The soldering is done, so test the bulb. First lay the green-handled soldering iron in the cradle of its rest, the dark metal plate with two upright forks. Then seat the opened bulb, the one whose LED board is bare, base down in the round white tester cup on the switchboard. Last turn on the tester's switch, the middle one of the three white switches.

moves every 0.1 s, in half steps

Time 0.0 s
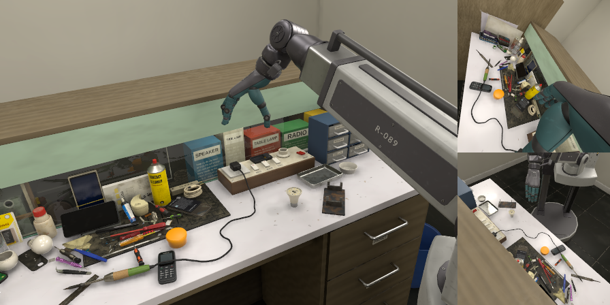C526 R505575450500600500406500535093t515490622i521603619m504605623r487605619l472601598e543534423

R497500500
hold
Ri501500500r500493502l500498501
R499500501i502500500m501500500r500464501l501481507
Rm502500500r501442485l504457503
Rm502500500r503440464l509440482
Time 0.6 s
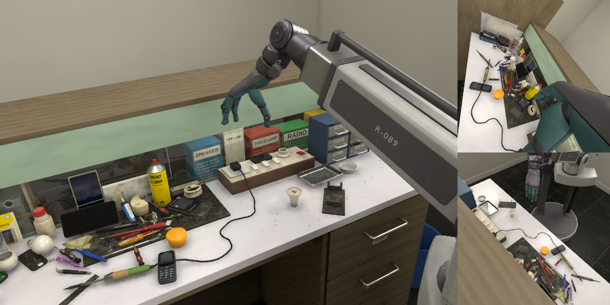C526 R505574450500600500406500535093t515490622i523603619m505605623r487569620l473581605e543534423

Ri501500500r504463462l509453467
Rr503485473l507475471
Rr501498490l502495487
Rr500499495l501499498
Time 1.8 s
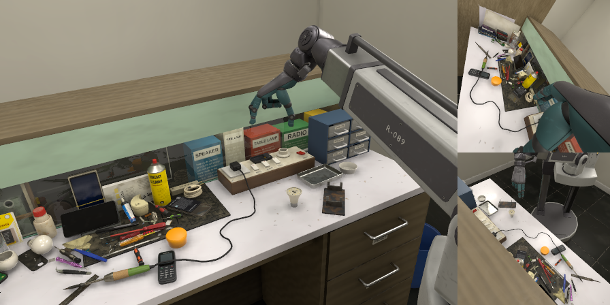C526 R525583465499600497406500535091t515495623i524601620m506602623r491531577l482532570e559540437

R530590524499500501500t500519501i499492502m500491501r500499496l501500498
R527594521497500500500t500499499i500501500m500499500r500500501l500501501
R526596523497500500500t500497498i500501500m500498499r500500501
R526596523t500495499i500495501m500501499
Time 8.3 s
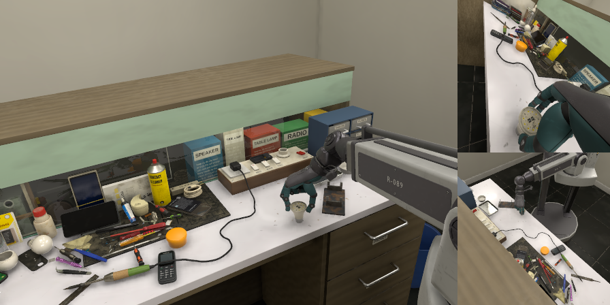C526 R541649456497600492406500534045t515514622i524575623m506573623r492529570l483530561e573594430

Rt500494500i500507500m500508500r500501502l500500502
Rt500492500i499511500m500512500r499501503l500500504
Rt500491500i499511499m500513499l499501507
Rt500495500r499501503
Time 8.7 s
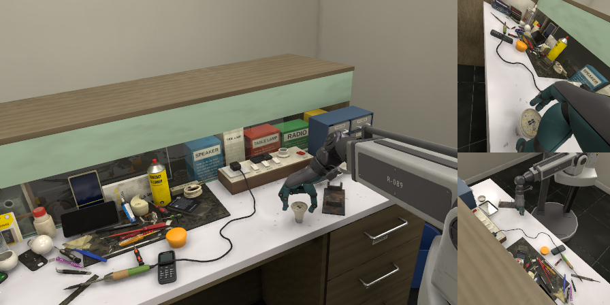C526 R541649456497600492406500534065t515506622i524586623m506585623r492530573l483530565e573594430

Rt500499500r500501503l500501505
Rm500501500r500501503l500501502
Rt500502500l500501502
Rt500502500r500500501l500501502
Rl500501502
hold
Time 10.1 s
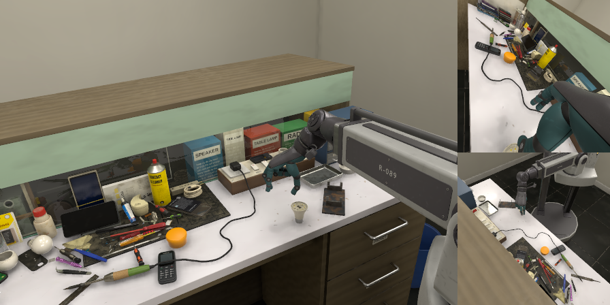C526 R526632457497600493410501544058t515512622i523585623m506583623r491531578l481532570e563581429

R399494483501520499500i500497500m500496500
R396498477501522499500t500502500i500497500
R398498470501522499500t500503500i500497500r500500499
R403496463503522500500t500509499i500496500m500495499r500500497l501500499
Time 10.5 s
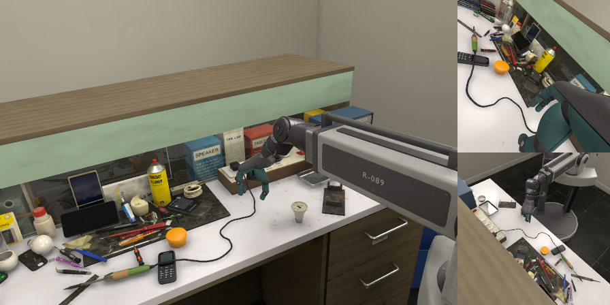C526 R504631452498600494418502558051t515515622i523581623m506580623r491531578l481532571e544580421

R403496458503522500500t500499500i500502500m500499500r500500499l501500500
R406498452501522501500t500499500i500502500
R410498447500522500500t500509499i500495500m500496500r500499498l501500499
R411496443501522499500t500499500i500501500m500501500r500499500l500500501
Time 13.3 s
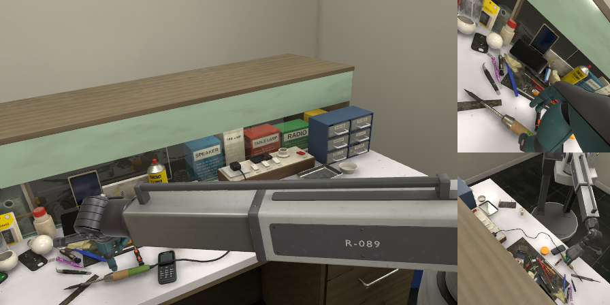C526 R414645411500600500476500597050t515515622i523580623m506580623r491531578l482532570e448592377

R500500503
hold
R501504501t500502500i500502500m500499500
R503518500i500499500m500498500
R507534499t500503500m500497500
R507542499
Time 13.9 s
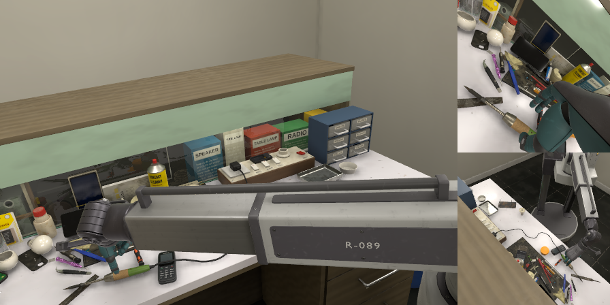C526 R415649411500600500476500597047t515517622i523580623m506578623r491531578l482532570e449595377

R506542500
R501538501t500501500i500498500
R501530501t500498500
R501520501
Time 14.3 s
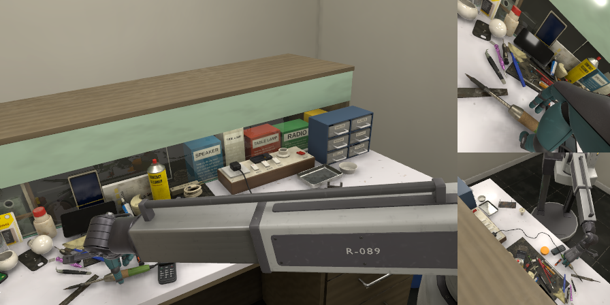C526 R416658410500600500476500597045t515518622i523578623m506577623r491531578l482532570e450603377

R500514503t500499500i500498500
R499506501t500506499i500496500m500497500r500500498l500500499
Rt500502500i500499500m500500501r500500499l500500501
Ri500496500m500499500
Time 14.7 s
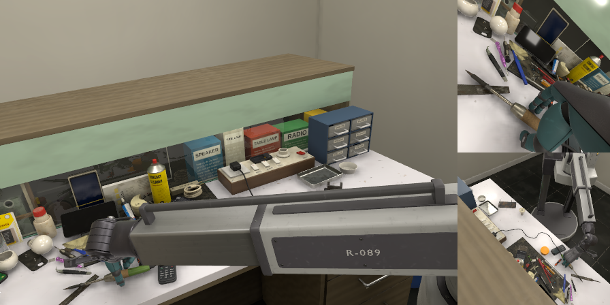C526 R416659410500600500476500597041t515520622i523575623m506575623r491531577l482532570e450604377

Rt500502500i500494500m500497500
Rt500506500i500490500m500493500
Rt500510500i500491500m500490500
Rt500511500i500492499m500489500
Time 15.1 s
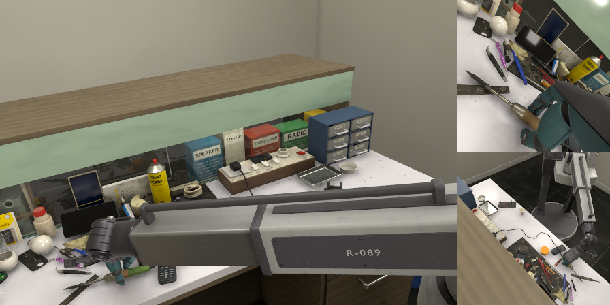C526 R416659410500600500476500597028t515524622i523566623m506569623r491531578l481532571e450604377

Rt500511500i500493499m500495500
Rt500506500m500495500
Rt500502499i500499500m500498499l501500500
Rt501509496i499495499m500494497r500499497l501500498
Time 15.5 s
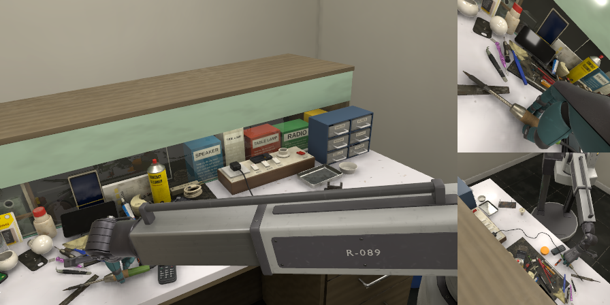C526 R416659410500600500476500597018t515529623i524562623m506563623r491531578l482532571e450604377

Rt502517493i499492498m500491496r500499496l502499496
Rt502519493i499491498r500499496
Rt502519493i498489497m499490496r500499496l502500496
Rr500499496l502499496
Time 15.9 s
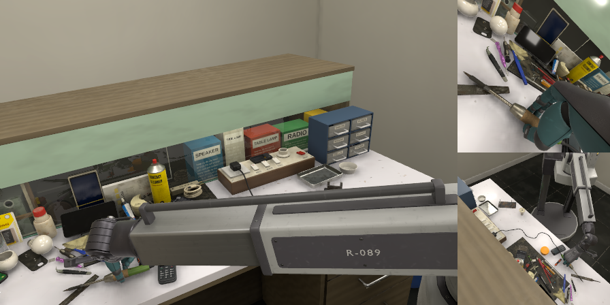C526 R416659410500600500476500597016t515531621i524562623m507562622r492530574l483531566e450604377

Rr500499496l501499496
Rr500499496l501499496
R501498501r500499496l501500497
R501478501r500499496l501500497
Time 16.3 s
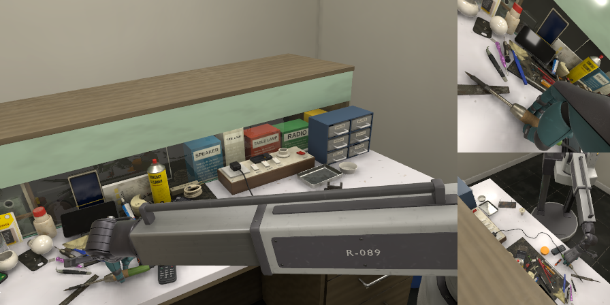C526 R416659410500600500476500597016t515531622i523561623m506562622r492529570l484530561e450604377

R500454503m500491497r500499496
R505432509
R516418518499498499500r500500496l500501499
R531424534499494499500
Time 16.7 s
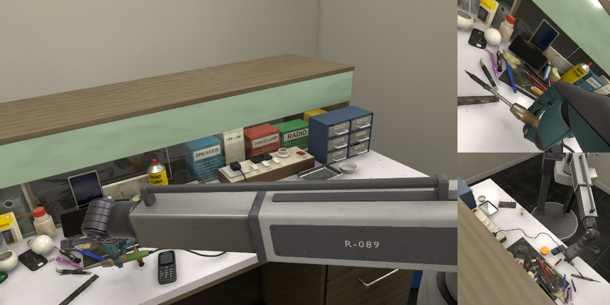C526 R418645412500600500475500597016t515531622i523561623m507562623r492528567l484530558e452592378

R544436549500490500500
R555446561500486500500
R560452570500486500500
R561456571500486500500
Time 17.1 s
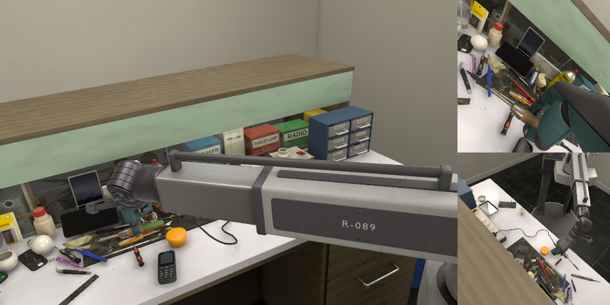C526 R429632425500600500467500594016t515531622i523561623m507562623r492528565l483531557e465581390

R563454570501486499500
R563454570501486499500
R561454571500486500500
R561456571500486500500
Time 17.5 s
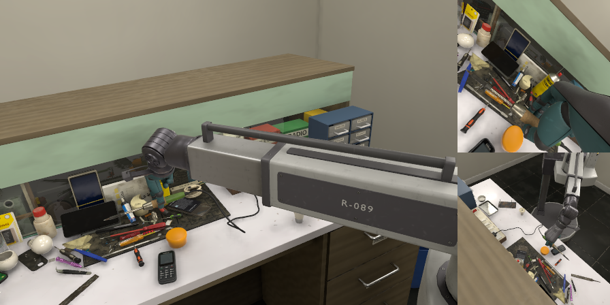C526 R443622440501600500456500590016t516531622i523561623m507561623r492528565l483531557e480572404

R564456572501486499500
R565456570501486499500
R564458569501486499500
R567466566501486499500
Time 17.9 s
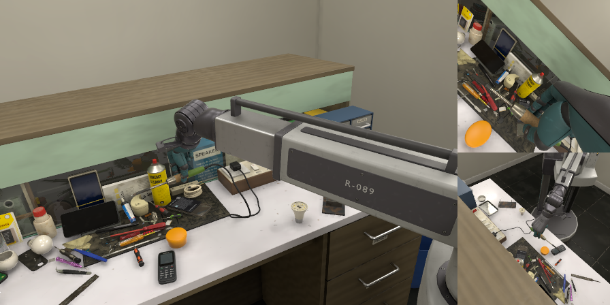C526 R458612456501600501447500585016t516531622i523561623m507561623r492528565l483531557e494564417

R573474564500486500500
R579482561500486500500
R585488559501486499500
R586492557501486499500
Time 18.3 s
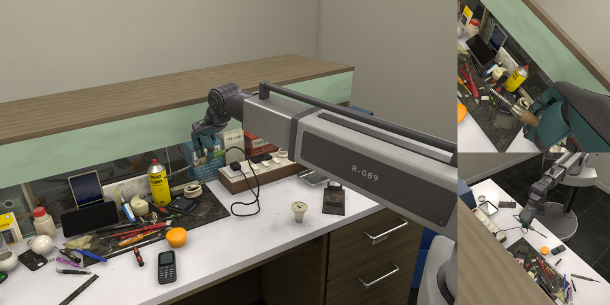C526 R476608469501600501438500578016t516531622i523561623m507561623r492528565l483531557e511560430

R585494556501486499500
R587494556500486497500
R587494556500486497500
R586496554501486499500
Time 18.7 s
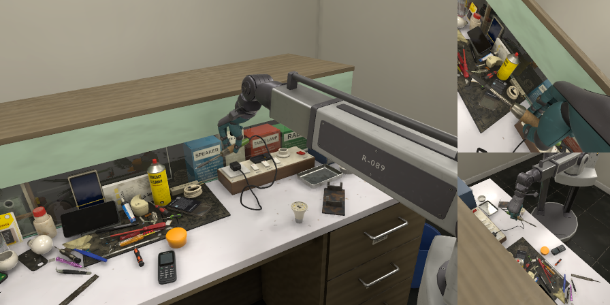C526 R496606482502600502429500571016t516531622i523561623m507561623r492528565l483531557e529559442

R585498550500486500500
R590504540500486500500
R593510532501486499500
R594518521500486497500
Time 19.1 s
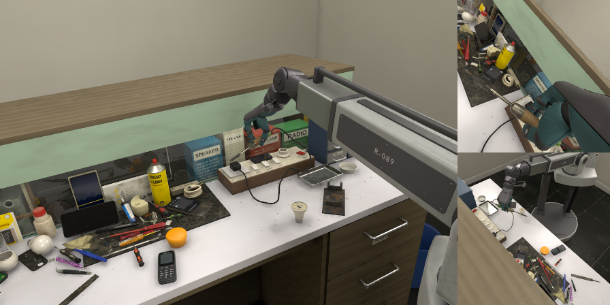C526 R517607491502600503422499562016t516531622i523561623m507561623r492528565l483531557e548560451

R597524513500486497500
R599528508501486499500
R597528507500486500500
R595530507499486499500
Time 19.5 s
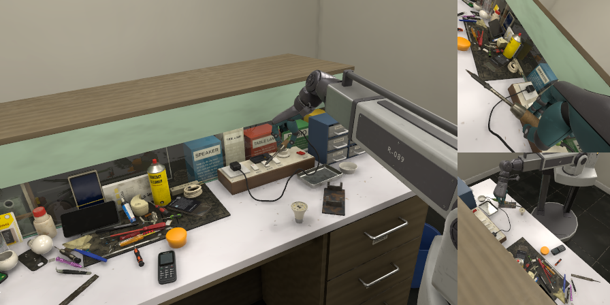C526 R539613493501600503415500553016t516531622i523561623m507561623r492528565l483531557e568565455

R593534505500486497500
R588544499501486499500m499490496r500501498
R581554492501486499500
R573564486500486497500
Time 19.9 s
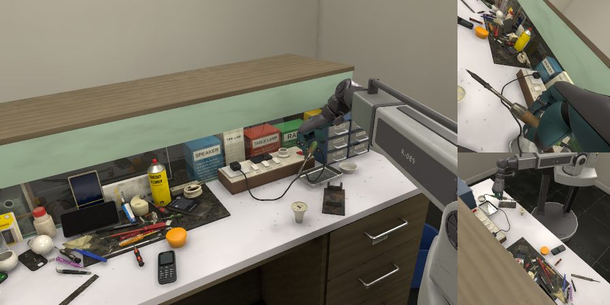C526 R560623493501600504410499544016t516531622i523561623m506561623r492529565l483531557e586573456

R568570483500486497500
R563570481499486499500
R558566481500488500500
R542550487501492499500
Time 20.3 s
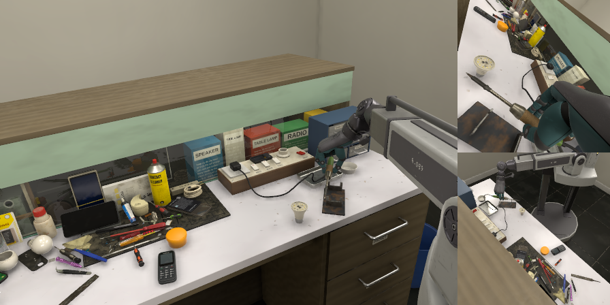C526 R575639488501600505406499534016t516530622i523561623m506561623r492529564l483531557e599586455

R525530491500494497500
R510512496499496499500
R501502499
hold
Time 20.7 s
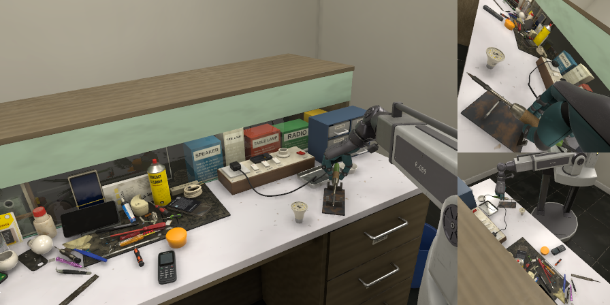C526 R578643487501600505405500531016t516530622i523561623m506561623r492529564l483531557e602589455

hold
hold
hold
R496498498
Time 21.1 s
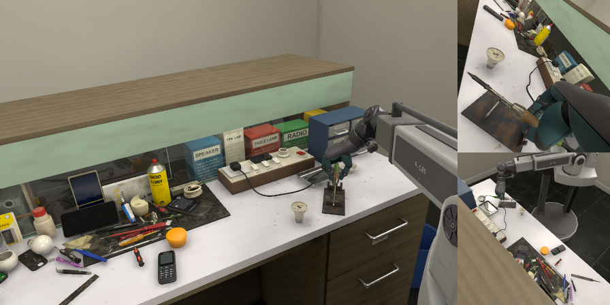C526 R578643487502600505405500531016t516530622i523561623m506561623r492529564l483531557e602589455

hold
hold
hold
R500514503t501519493i499490498
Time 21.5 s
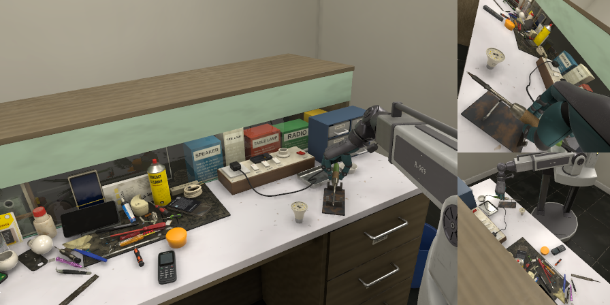C526 R578643487502600505405500531016t516530622i523561623m506561623r492529564l483531557e602589455

R501530504499500501500
R501534504
R500532503
R500528500499500499500
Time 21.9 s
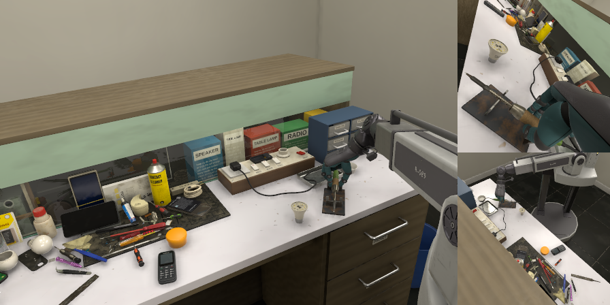C526 R579651488501600504405500531016t515530622i523561623m506561623r492529564l483531557e603595456

R499522499
R497514500
R497508500t501515495i499493498m499493497l501500500
Rt500505499i500498500m500498499r500500499l501500500
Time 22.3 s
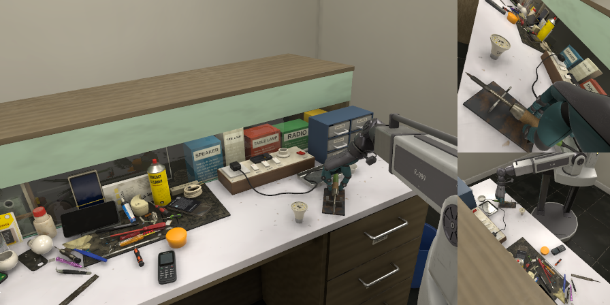C526 R579654488501600504405500531016t515530622i523561623m506561623r492529564l483531557e602598456

Rt500499500i500501500m500501500r500500501l500500501
Rr499500500l500500501
Rt500500499i500501500m500501500r500500499
Rt500500499i500501500m500501500r500500499
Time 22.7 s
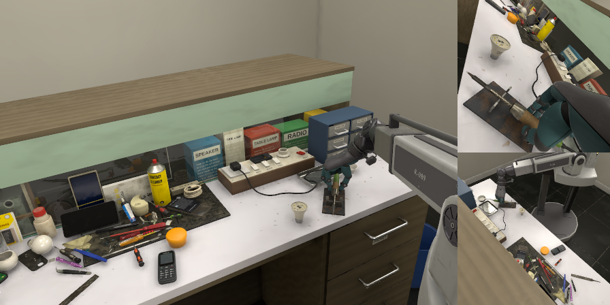C526 R579654488501600504405500531020t515528622i524563623m506562623r492529565l483531557e602598456

Rt500498500i500503500m500503500
Rt500494500i500508500m500508500r500500503l500500503
Rt500492500i500511500m500511500r499501507l500499505
Rt500492500i500510500m500510500r499501505l500501509
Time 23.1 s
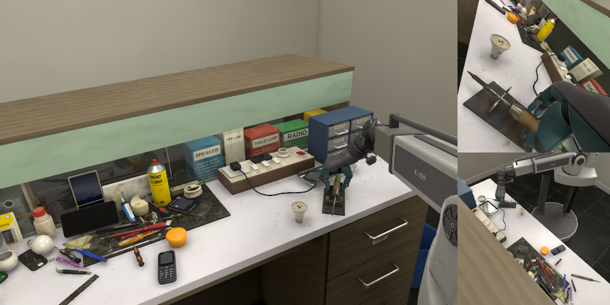C526 R579654488501600504405500531036t515521622i524572623m506572623r492529570l483530561e602598456

Rt500496500r499500503l500501505
Rt500499500r500501503
Rr500502504l500501502
Rr500501503l500501503
Rr500501504l500501506
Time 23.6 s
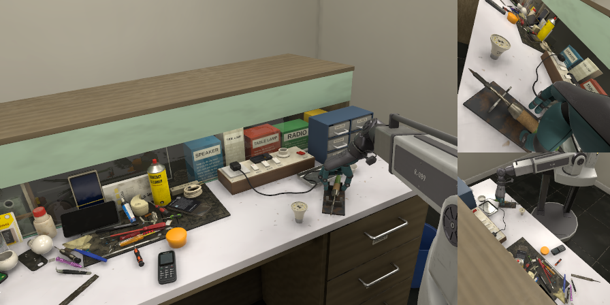C526 R579654488501600504405500531042t515519622i524575623m506576623r492531575l482532566e602598456

hold
Rl500501502
Rl500500501
Rl500500501
R497496500
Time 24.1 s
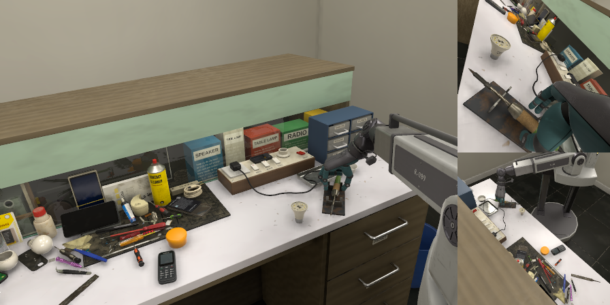C526 R579653488501600504405500531042t515519622i524575623m506576623r492531578l482532570e602598456

R497476500
R496452498t500499500i500502500m500501500
R488434489500498500500t500498500m500502500
R474430477499496501500t500499500m500501500
